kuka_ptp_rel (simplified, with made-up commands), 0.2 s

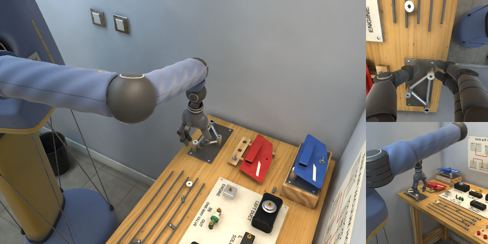R joints 98 21 -114 101 -68 4 11, 741 -24 95, 0 1 -100, -92 38 0, 36, tips 0 -30 177, 15 28 178, -15 30 178. Torso joints 821. Base. Camera 793 -991 1067, -8 74 -66, 99 11 0

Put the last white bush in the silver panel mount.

PTP_REL {A1 0.78, A2 3.90, A3 -1.16, A4 1.82, A5 0.41, A6 -0.23, A7 -2.31}
GRIP(36.3)
SET_thumb({thumb_x 0.0, thumb_y 1.0, thumb_z 0.0})
SET_middle({middle_x 0.0, middle_y -2.2, middle_z -0.1})
